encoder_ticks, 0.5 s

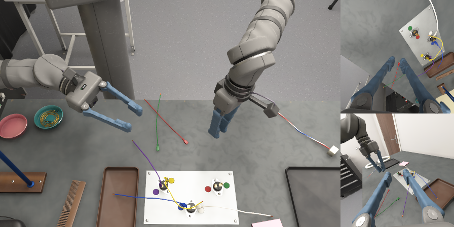R joints 46 48 -76 127 -4 -38 -94, 527 -5 186, 71 69 -16, 69 -72 -8, 36. L joints 74 42 -73 89 117 -106 -76, 588 214 121, 3 -16 -99, 43 -89 16, 16. Camera 950 -39 805, -54 17 -82, 30 95 0
2573,2589,1188,3490,1998,1620,982,36,2886,2530,1213,3065,3374,846,1184,16

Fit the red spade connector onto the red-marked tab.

2574,2589,1188,3490,1998,1619,982,36,2857,2447,1113,3171,3197,838,1361,16
